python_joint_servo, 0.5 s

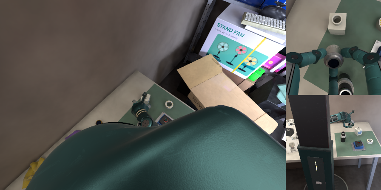R joints 57 -19 113 55 -54 90, 337 -221 150, 40 -34 -85, -92 -17 -36, 32, tips 0 -24 152, 22 13 152, -20 12 152. Torso joints 839. Base. Camera 81 -39 915, 37 -28 -89, -61 -79 0
arm.servo_j([0.994, -0.334, 1.969, 0.967, -0.944, 1.578])
arm.gripper.move(0.032)
arm.move_thumb(0.000, -0.024, 0.152)
arm.move_index(0.022, 0.013, 0.152)
arm.move_middle(-0.020, 0.012, 0.152)
torso.move(0.839)
base.move(0.000, 0.000, 0.000)

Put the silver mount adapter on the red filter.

arm.servo_j([1.374, -0.193, 2.043, 0.815, -1.608, 1.419])
arm.gripper.move(0.017)
arm.move_thumb(0.000, -0.009, 0.146)
arm.move_index(0.002, 0.003, 0.143)
arm.move_middle(-0.003, 0.002, 0.143)
